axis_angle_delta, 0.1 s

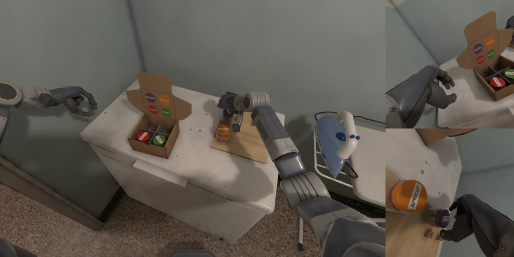R 714 -167 84, 49 -30 -82, 52 86 0, 37, tips 15 11 125, 15 82 126, 6 44 74, -10 40 65, -22 39 59. L 583 376 207, 14 -25 -96, -94 27 -21, 17, tips 15 -31 124, 24 -63 126, 6 -63 125, -10 -40 66, -22 -39 59. Base. Head 0 49. Camera 112 1 659, 65 0 -76, 0 -100 0

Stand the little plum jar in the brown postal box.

right position: 0.0 0.1 -1.1; rotation: 0.72 -0.70 0.00 0.6; gripper: 3.9; thumb: 0.0 -0.2 0.0; index: 0.0 0.2 0.0; middle: 0.0 0.0 0.1; ring: 0.0 0.0 0.1; little: 0.1 0.0 0.1
left position: 0.0 0.0 0.0; rotation: 0.99 0.09 0.09 0.1; gripper: 1.8; thumb: 0.0 0.0 0.0; index: -0.1 0.0 0.0; middle: 0.1 0.0 0.0; ring: 0.0 0.0 -0.1; little: 0.0 0.0 -0.1
base: 0.0 0.0 0.0
head: 0.1 -0.1
